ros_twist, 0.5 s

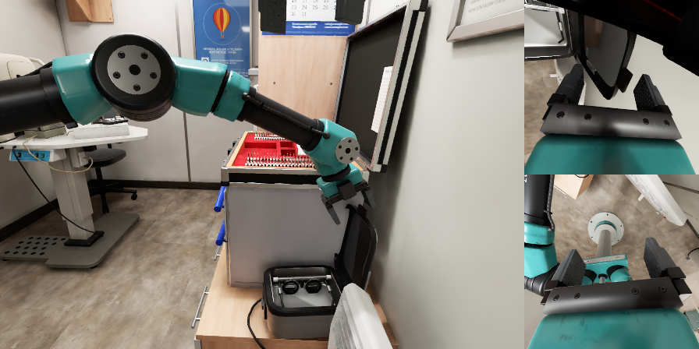R 550 -191 1193, 0 0 -100, 0 -100 0, 94. L 853 -131 828, 36 -30 -88, 68 -57 47, 80. Camera 268 -407 1127, 67 67 -33, 71 -70 1

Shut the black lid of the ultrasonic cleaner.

right_twist: {linear: {x: 0.000, y: 0.000, z: 0.000}, angular: {x: 0.00, y: 0.00, z: 0.00}}
right_gripper: {position: 0.094}
left_twist: {linear: {x: -0.068, y: 0.058, z: -0.011}, angular: {x: 0.17, y: 0.21, z: 0.00}}
left_gripper: {position: 0.080}
